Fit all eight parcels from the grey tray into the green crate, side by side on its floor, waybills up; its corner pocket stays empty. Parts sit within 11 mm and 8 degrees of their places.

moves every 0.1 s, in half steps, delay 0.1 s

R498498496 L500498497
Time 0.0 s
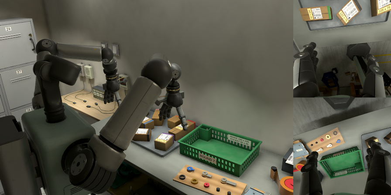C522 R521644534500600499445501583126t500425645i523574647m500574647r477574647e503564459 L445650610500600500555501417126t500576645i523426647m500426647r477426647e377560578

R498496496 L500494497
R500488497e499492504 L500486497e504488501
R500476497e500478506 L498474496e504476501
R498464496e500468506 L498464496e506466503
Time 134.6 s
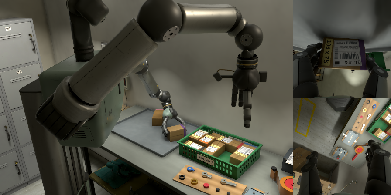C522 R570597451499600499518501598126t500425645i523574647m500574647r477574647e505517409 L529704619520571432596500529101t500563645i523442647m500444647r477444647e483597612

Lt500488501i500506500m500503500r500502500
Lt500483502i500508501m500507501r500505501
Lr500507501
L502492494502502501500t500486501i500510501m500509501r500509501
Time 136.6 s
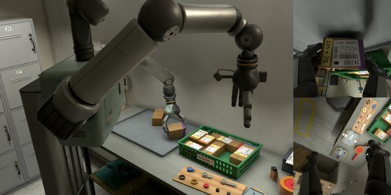C522 R570597451499600499519501598126t500425645i523574647m500574647r477574647e505517409 L529699619508590458599499517097t500558645i523444647m500444647r477444647e476579617

L494488494555518507500
L498490493554518504500
L496496492554518504500
L496500494555518500500
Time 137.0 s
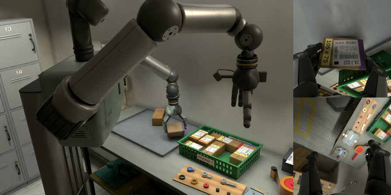C522 R570597450499600499519501598126t500425645i523574647m500574647r477574647e505517409 L528698618501600495600500503097t500558645i523444647m500444647r477444647e471577618

L498504495554518498500
L494508494552516497500
L494512494553516495500
L494514494553516493500
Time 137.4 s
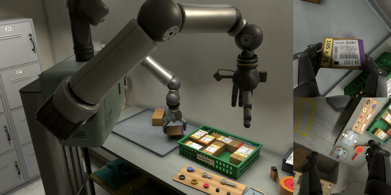C522 R570597451499600499519501598126t500425645i523574647m500574647r477574647e505517410 L528699618504594534599500489097t500558645i523444647m500444647r477444647e476577617

L493518495552518491500
L493520495546516491500
L493520495537512492500
L497514497523506495500
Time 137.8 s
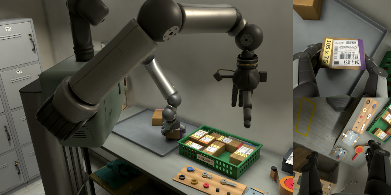C522 R570597451499600499519501598126t500425645i523574647m500574647r477574647e505517410 L527703618515576564597500477097t500558645i523444647m500444647r477444647e492584612

L496510499510502497500
hold
hold
hold
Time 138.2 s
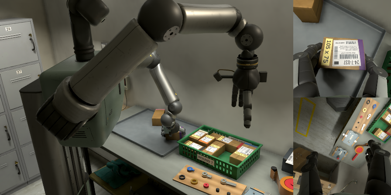C522 R570597451499600499518501598126t500425645i523574647m500574647r477574647e505517409 L527705618518571569597500475097t500559645i523444647m500444647r477444647e499589608

hold
hold
Lt500494500i500505500m500504500r500504500
L498496499t500501500i500501500m500501500r500501500
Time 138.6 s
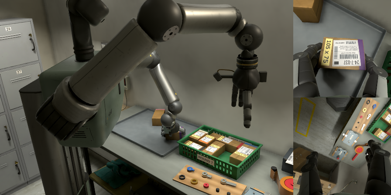C522 R570597451499600499519501598126t500425645i523574647m500574647r477574647e505517410 L527705618518571568597500475097t500559645i523444647m500444647r477444647e499589608

Li500499500m500499500r500499500
L496494499
Lt500500501i500499500m500499500r500499500
L499494497i500499500m500499500r500499500
